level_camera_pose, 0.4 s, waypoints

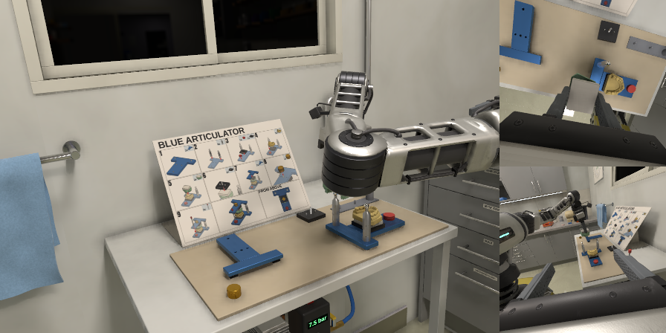R 633 205 1030, -91 15 -38, -39 -6 92, 110. L 186 288 860, -10 98 15, 87 1 49, 47. Base. Camera 474, -2 28 96, 100 8 0
R658551508409515462461494592110 L547572465490598515587501549047 B500500500

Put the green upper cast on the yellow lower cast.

L564580479491599515586500551037 B499500500
